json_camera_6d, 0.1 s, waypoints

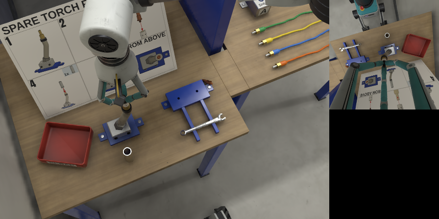R -95 -28 838, -1 37 93, -93 -35 13, 5, tips 0 -9 199, 8 5 200, -8 4 200. Camera 980, 1 -37 -93
{"arm": {"position": [-0.095, -0.028, 0.838], "rotation": [-0.372, 0.862, -0.344, -0.928, -0.349, 0.128], "gripper": 0.005, "thumb": [0.000, -0.009, 0.199], "index": [0.008, 0.005, 0.200], "middle": [-0.008, 0.004, 0.200]}}

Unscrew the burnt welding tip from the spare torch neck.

{"arm": {"position": [-0.096, -0.028, 0.838], "rotation": [-0.381, 0.859, -0.343, -0.925, -0.357, 0.133], "gripper": 0.012, "thumb": [0.000, -0.013, 0.199], "index": [0.011, 0.006, 0.199], "middle": [-0.011, 0.007, 0.200]}}
